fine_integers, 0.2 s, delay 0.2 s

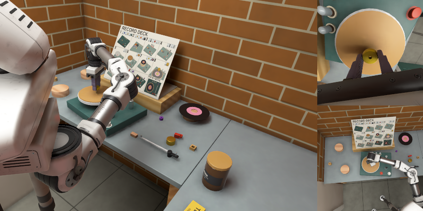R 329 620 145, -2 1 -100, -41 -91 0, 35. Base. Camera 370 -495 719, 23 82 -52, 97 -22 8
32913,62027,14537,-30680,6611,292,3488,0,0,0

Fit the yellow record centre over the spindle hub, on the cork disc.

32840,62018,13551,-30658,6607,320,0,12,22,5
